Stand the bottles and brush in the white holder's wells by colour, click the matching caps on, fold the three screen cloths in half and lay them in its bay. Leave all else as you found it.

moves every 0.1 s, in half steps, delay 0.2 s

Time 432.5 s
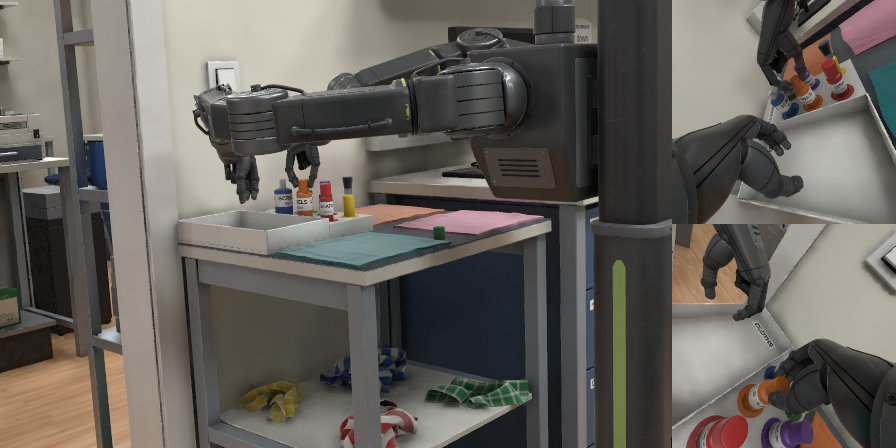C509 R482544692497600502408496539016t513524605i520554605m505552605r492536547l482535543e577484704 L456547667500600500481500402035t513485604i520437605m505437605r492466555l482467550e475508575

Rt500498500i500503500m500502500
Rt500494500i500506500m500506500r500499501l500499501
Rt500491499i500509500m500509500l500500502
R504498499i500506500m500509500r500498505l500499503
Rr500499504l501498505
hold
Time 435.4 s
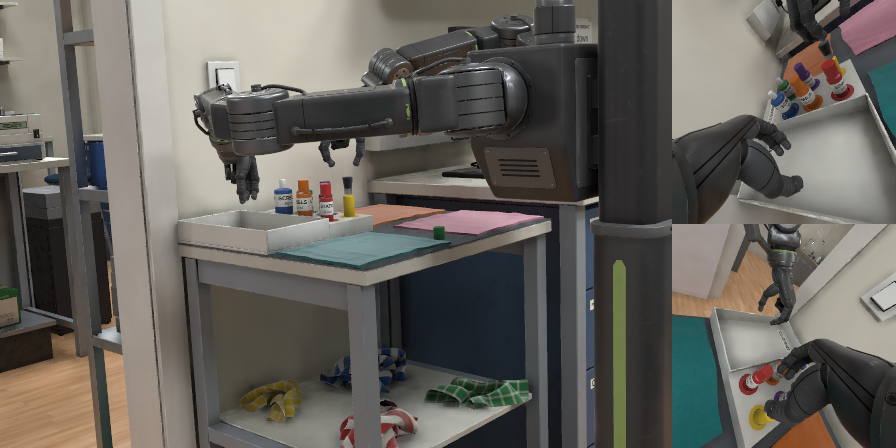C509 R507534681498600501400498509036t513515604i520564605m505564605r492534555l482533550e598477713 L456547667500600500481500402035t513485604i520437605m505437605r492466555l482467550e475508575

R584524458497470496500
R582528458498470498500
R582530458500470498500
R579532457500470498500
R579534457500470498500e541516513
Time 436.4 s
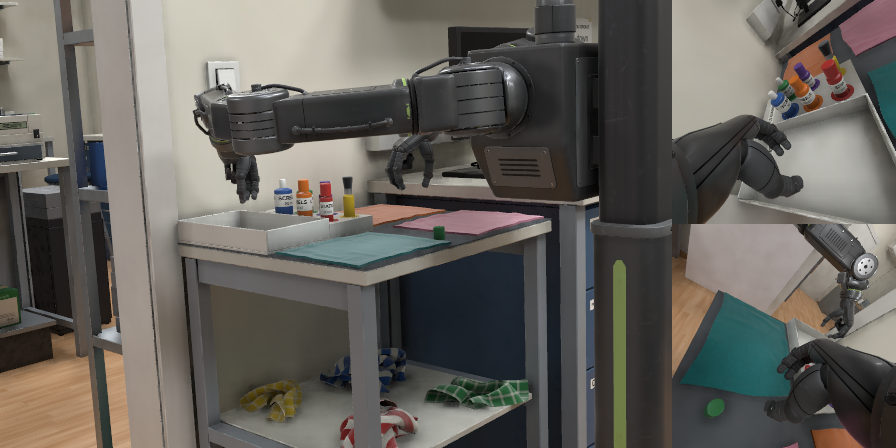C509 R539546664500600501405500467036t513515604i520564605m505564605r492534555l482533550e617483719 L456547667500600500481500402035t513485604i520437605m505437605r492466555l482467550e475508575

R543544478500484498500
R526544485
R515540491500494500500
R507532495
R504522497
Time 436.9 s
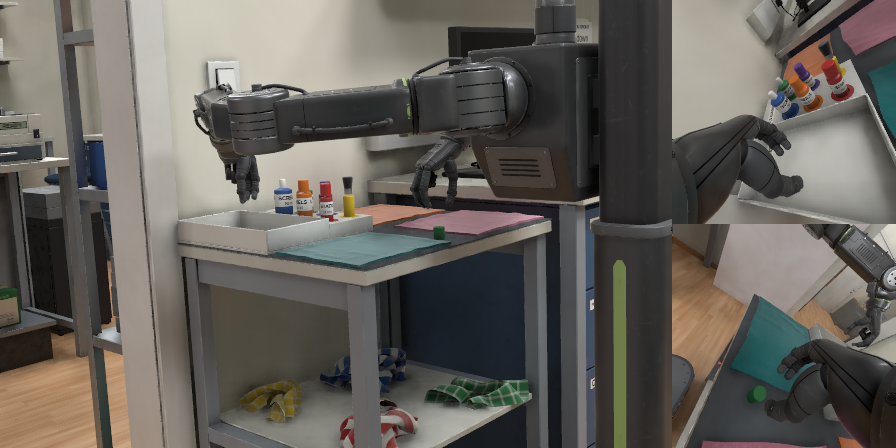C509 R548554660500600501409500458036t513515604i520564605m505564605r492534555l482533550e619489721 L456547667500600500481500402035t513485604i520437605m505437605r492466555l482467550e475508575

R502512500
R502506500
hold
hold
hold
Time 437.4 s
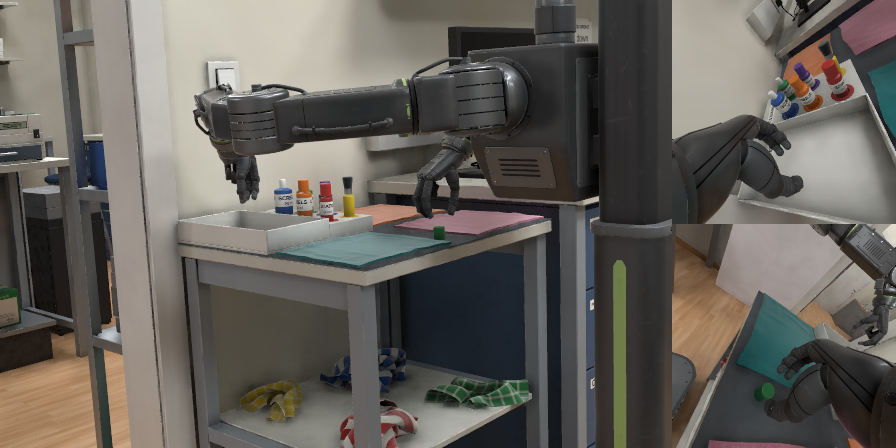C509 R548557659500600500410500457036t513515604i520564605m505564605r492534555l482533550e619492721 L456547667500600500481500402035t513485604i520437605m505437605r492466555l482467550e475508575

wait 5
R502506498
R502514498
R500524498
R500532498
R499534496
R501534496500500500500
R501526496
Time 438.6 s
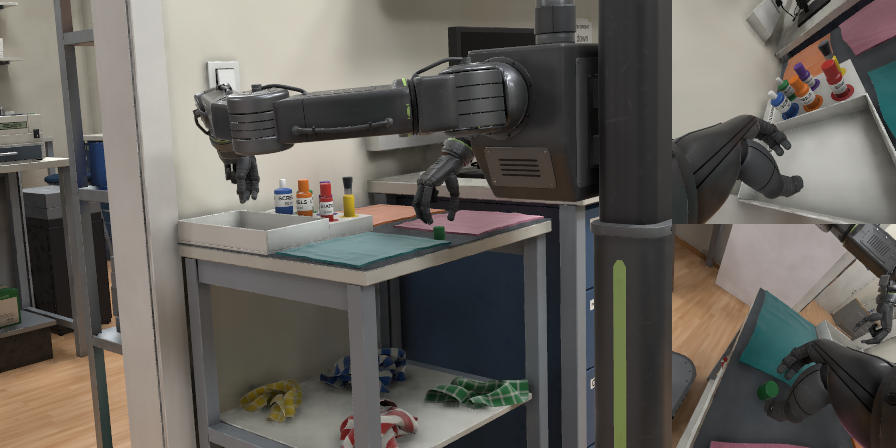C509 R548562659500600500410500457036t513515604i520564605m505564605r492534555l482533550e617495722 L456547667500600500481500402035t513485604i520437605m505437605r492466555l482467550e475508575

R502520498
R502510500500502500500
hold
hold
hold
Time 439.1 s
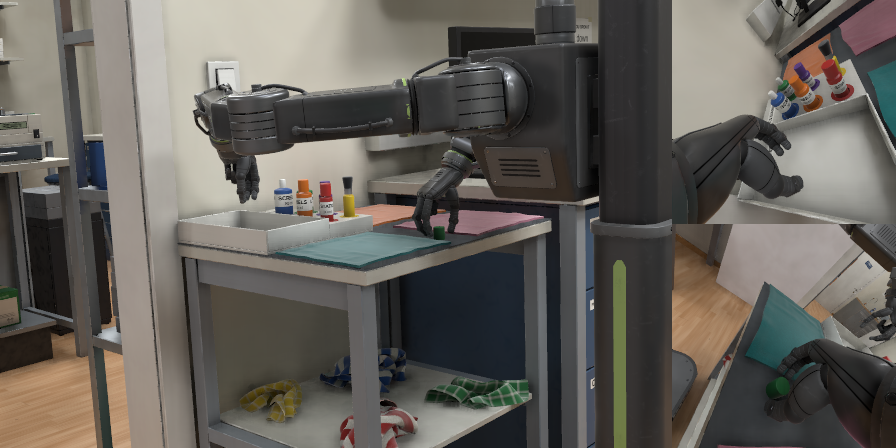C509 R548566659500600500409500458036t513515604i520564605m505564605r492534555l482533550e616499722 L456547667500600500481500402035t513485604i520437605m505437605r492466555l482467550e475508575

Rt500502500i500498500m501498500
Rt500504500i500495500m501495500
hold
Rt499504500i500496500m500495500
Rt499503500i500496500m500495500
Rt500503500i500496500m500495500
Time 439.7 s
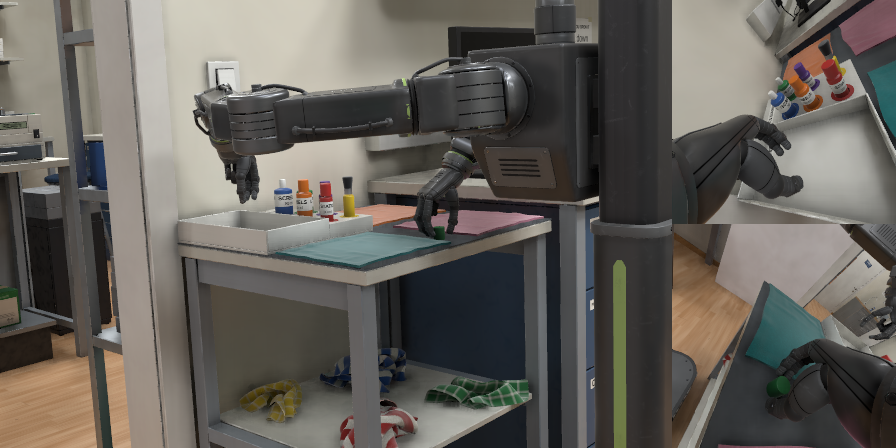C509 R548566659500600500409500458028t513518604i520559605m506559605r492534555l482533550e616499722 L456547667500600500481500402035t513485604i520437605m505437605r492466555l482467550e475508575

Rt500503500i500496500m500495500
Rt500504500i500496500m500495500
Ri500496500m500495500
Rt500504500i500495500m500495500
Rt500499500i500495500m499500500
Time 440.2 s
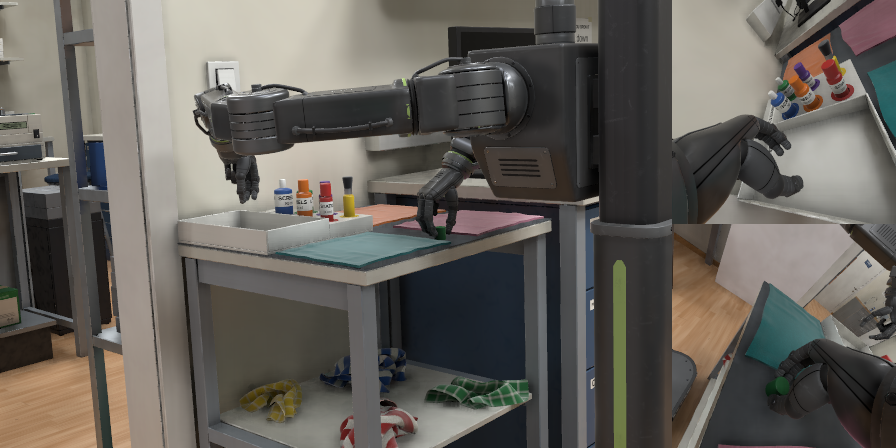C509 R548566659500600500409500458018t513523604i520553605m506552605r492534555l482533550e616499722 L456547667500600500481500402035t513485604i520437605m505437605r492466555l482467550e475508575

Rt500502499i500499499m500499499
Rt501508498i499498499m500497498r500500499l500500499
Rt501513497i499497499m500495498r500500497l501500498
Rt501509498i499497499m500496499
Ri499496499l501500498
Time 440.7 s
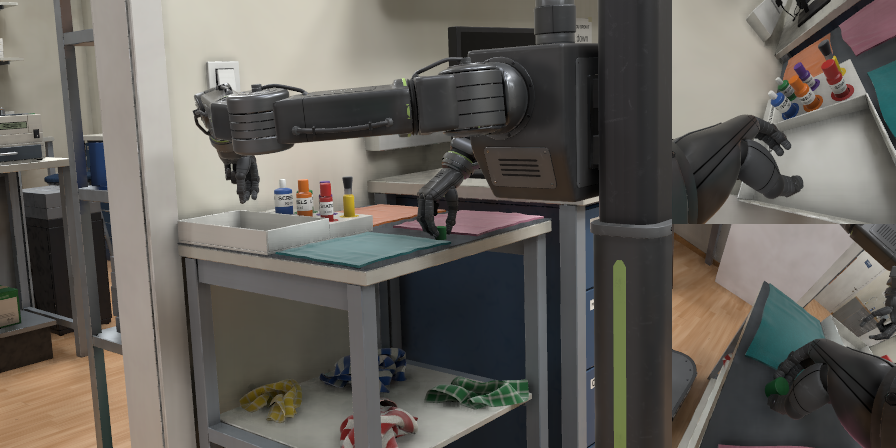C509 R548566659500600500409500458015t513524604i520552605m506551605r492534554l482533549e616499722 L456547667500600500481500402035t513485604i520437605m505437605r492466555l482467550e475508575

Rr500500498l500500498
Rm499495498r500500498l500500498
Rt501508498r500500498l500500498
Ri500495498r500500498l500500498
Rt500509498r500500498
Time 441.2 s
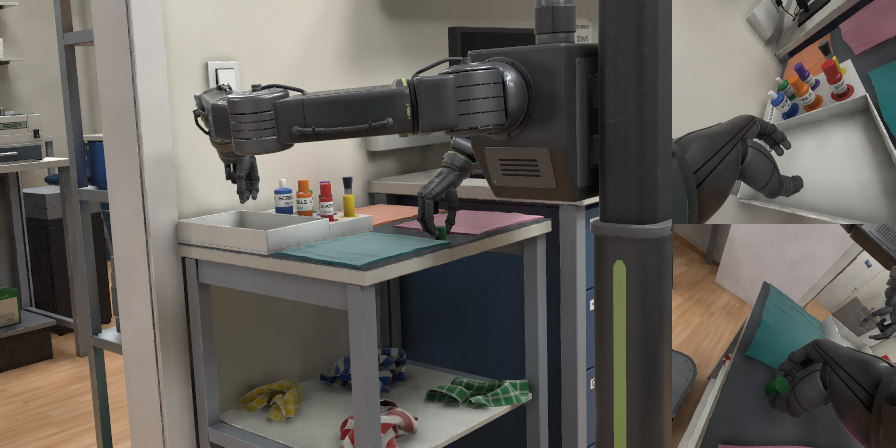C509 R548566659500600500409500458015t513524604i520552605m505550605r492534551l482533546e616499722 L456547667500600500481500402035t513485604i520437605m505437605r492466555l482467550e475508575

R500496498r500500498l500501498
R500490498r500501498
R500480498
R500466500
R495454505500504500500e506460497
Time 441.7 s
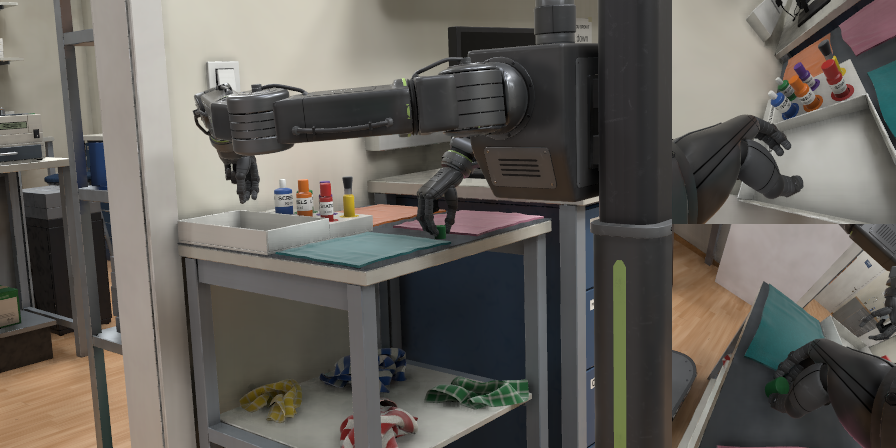C509 R547565659500600500409500458015t512524604i520551605m505550605r492535548l482534544e616498722 L456547667500600500481500402035t513485604i520437605m505437605r492466555l482467550e475508575

R486442513500510500500t501510498i499496499r499501499l500501499e505452495
R474438523500518500500e503452493
R461438532500526500500
R454440539500530500500
R451442544500532500500
